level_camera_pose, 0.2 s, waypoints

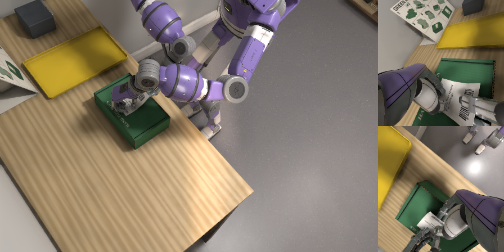R -34 1088 756, -73 31 -61, 16 95 28, 15, tips 15 32 124, 21 62 125, 4 62 125, -13 62 121. L -81 1110 702, 16 99 0, 99 -16 -2, 18, tips 16 -29 125, 21 -61 125, 4 -63 125, -12 -63 122. Base. Camera 1201, 11 87 49, 99 -13 0
R491772439427531439516595528015t500500500i500500500m500500500r500500500 L480777425516599500599484498018t500500500i500500500m500500500r500500500 B500500500

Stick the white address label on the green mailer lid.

R493771440427531439516595528015i500501500m500501500 L480779425517598500598483499025t499498499i501489502m500495502
